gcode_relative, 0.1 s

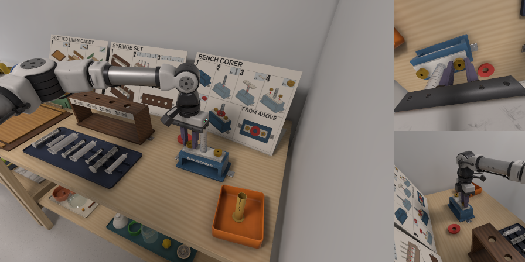R 754 -288 86, 1 0 -100, 14 99 0, 25. Base. Camera 272 -501 529, 74 29 -60, 36 -93 -1

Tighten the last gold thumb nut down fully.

G91 G1 X0.0 Y0.0 Z0.0 A0.2 B-0.1 C-11.1 S19.8
